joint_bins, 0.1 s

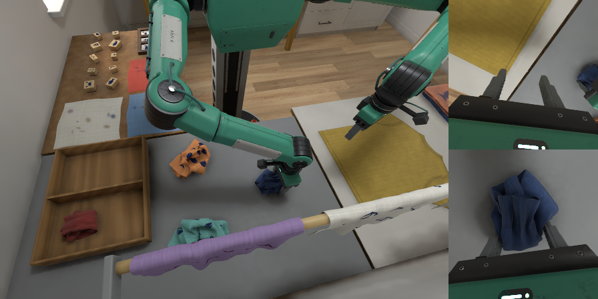R joints 80 13 -108 82 -98 69 -17, 586 1 13, 0 -1 -100, -100 0 0, 66. L joints 99 51 -108 112 -89 78 -100, 535 248 182, -1 0 -100, 35 -94 0, 60. Torso joints 652. Base. Camera 826 -283 719, -50 15 -85, 24 97 3

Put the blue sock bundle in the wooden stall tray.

128 128 128 129 127 128 129 152 128 128 128 128 128 128 128 138 128 128 128 128
